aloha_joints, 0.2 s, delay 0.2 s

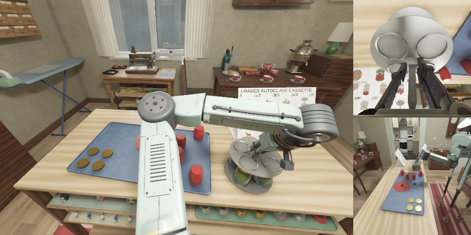R joints -19 108 78 119 -84 -97 -101, 633 -278 151, 47 2 -88, -3 100 0, 25. Torso joints 611. Base. Camera 244 6 558, 82 6 -57, 7 -100 0
[-0.329, 1.890, 1.370, 2.069, -1.468, -1.696, -1.768, 0.21, 0.611, 0.000, 0.000, 0.000]

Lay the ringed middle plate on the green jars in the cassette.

[-0.327, 1.869, 1.396, 2.086, -1.439, -1.685, -1.783, 0.00, 0.611, 0.000, 0.000, 0.000]
